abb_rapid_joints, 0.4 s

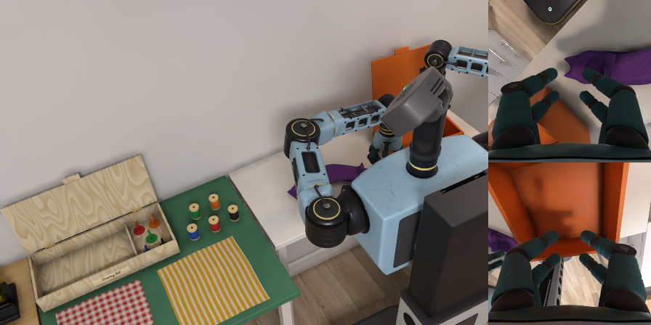R joints 129 75 -122 115 -79 92 -37, 411 -335 955, -1 1 -100, -26 -96 0, 28, tips 19 -22 131, 19 22 131, -19 22 131, -19 -22 131. L joints 93 -11 -97 80 95 -83 -40, 361 -145 872, 0 0 -100, 66 76 0, 31, tips 18 24 131, 19 -24 131, -19 -23 131, -19 23 131. Torso joints 629. Base. Camera -580 602 2042, 69 -21 -69, -40 -91 -12
T_ROB_R: MoveAbsJ [128.8,75.4,-121.9,115.1,-78.9,91.6,-37.5], vmax, fine, tool0;
T_ROB_R: g_MoveTo 28.0;
T_ROB_R: Set_thumb [18.7,-22.0,131.1];
T_ROB_R: Set_index [18.6,22.2,131.1];
T_ROB_R: Set_middle [-18.6,22.2,130.8];
T_ROB_R: Set_ring [-18.6,-22.1,131.0];
T_ROB_L: MoveAbsJ [93.5,-10.5,-97.4,80.5,94.8,-82.6,-40.4], vmax, fine, tool0;
T_ROB_L: g_MoveTo 31.0;
T_ROB_L: Set_thumb [18.4,23.6,131.1];
T_ROB_L: Set_index [18.6,-23.6,130.8];
T_ROB_L: Set_middle [-18.6,-23.0,130.9];
T_ROB_L: Set_ring [-18.6,23.2,130.8];
Set_torso [629.3];
Set_base [0.0,0.0,0.0];

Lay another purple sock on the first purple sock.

T_ROB_R: g_MoveTo 28.3;
T_ROB_R: Set_thumb [18.7,-22.4,131.1];
T_ROB_R: Set_index [18.6,22.0,130.4];
T_ROB_R: Set_middle [-18.6,22.3,130.7];
T_ROB_R: Set_ring [-18.6,-22.5,130.7];
T_ROB_L: MoveAbsJ [93.3,-10.0,-98.8,80.6,93.8,-82.5,-40.8], vmax, fine, tool0;
T_ROB_L: g_MoveTo 23.2;
T_ROB_L: Set_thumb [18.4,19.1,129.6];
T_ROB_L: Set_index [18.6,-17.1,128.8];
T_ROB_L: Set_middle [-18.6,-16.5,128.9];
T_ROB_L: Set_ring [-18.6,16.7,128.8];
Set_base [-0.2,0.0,0.0];
